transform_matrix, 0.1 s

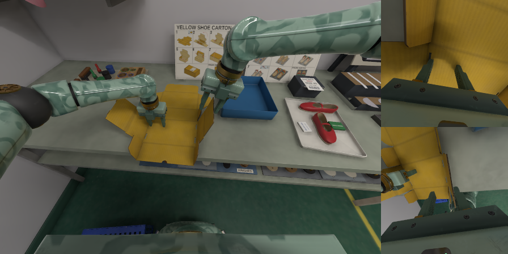R 491 -67 180, 2 26 -97, -8 -96 -26, 44. L 555 156 15, 0 0 -100, -8 -100 0, 53. Base. Head 0 52. Camera 160 -2 494, 62 0 -79, 0 -100 0
right matrix: 0.997 -0.078 0.022 0.491 -0.081 -0.963 0.258 -0.067 0.001 -0.259 -0.966 0.180; gripper: 0.044
left matrix: 0.996 -0.084 -0.001 0.555 -0.084 -0.996 -0.001 0.156 -0.001 0.001 -1.000 0.015; gripper: 0.053
base: 0.000 0.000 0.000
head: -0.001 0.908

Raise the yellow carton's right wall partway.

right matrix: 0.999 -0.036 0.010 0.461 -0.037 -0.968 0.250 -0.063 0.001 -0.250 -0.968 0.189
left matrix: 0.997 -0.082 -0.007 0.554 -0.082 -0.997 -0.015 0.156 -0.006 0.015 -1.000 0.006
head: 0.001 0.908
